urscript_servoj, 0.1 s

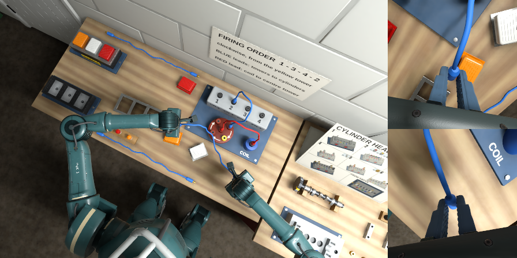R joints 92 51 -104 122 -105 74 6, 408 -180 89, 17 4 -99, 91 -39 14, 14. L joints 97 39 -100 100 -92 78 -6, 499 149 148, 16 -3 -99, -92 -37 -13, 15. Torso joints 379. Base. Camera 347 -12 1236, 15 8 -99, 45 -89 -1
servoj([1.6002, 0.8949, -1.8167, 2.1249, -1.8249, 1.2848, 0.1046]) # right
rq_move(222) # right
servoj([1.6981, 0.6733, -1.7391, 1.7464, -1.6110, 1.3609, -0.1118]) # left
rq_move(221) # left
set_torso([0.379])
set_base([0.000, 0.000, 0.0000])

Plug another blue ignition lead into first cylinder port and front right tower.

servoj([1.5883, 0.8908, -1.7665, 2.0690, -1.8055, 1.1657, 0.1164]) # right
rq_move(254) # right
servoj([1.6621, 0.6240, -1.6823, 1.5820, -1.5846, 1.2461, -0.1542]) # left
rq_move(255) # left
